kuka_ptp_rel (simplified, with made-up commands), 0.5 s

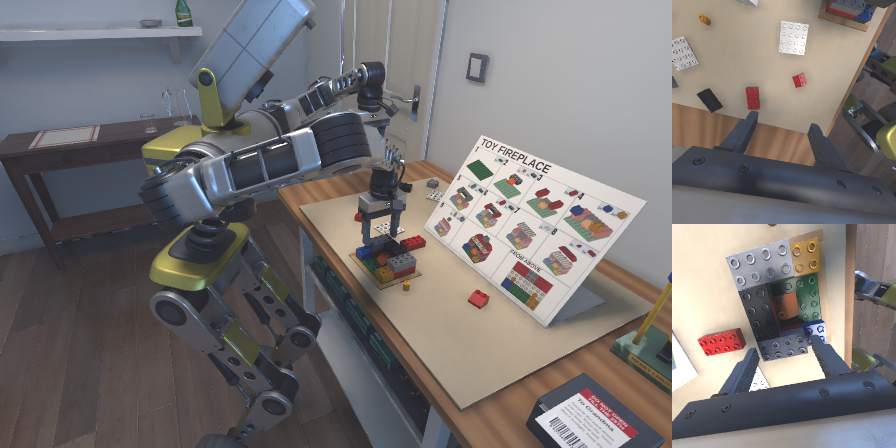R joints 112 -8 -117 86 116 -63 133, 378 94 67, 0 0 -100, -77 -64 0, 73. L joints 104 79 -77 127 -71 110 3, 303 309 214, 0 0 -100, -76 -65 0, 70. Torso joints 343. Base. Camera 442 -704 588, -19 83 -52, 97 23 1

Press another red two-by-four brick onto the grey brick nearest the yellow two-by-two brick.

R: PTP_REL {A1 8.93, A2 18.31, A3 -1.64, A4 20.60, A5 -0.67, A6 1.24, A7 -0.34}
L: PTP_REL {A1 -6.57, A2 -20.89, A3 -10.15, A4 -10.89, A5 -11.79, A6 -12.85, A7 6.43}
L: GRIP(79.6)
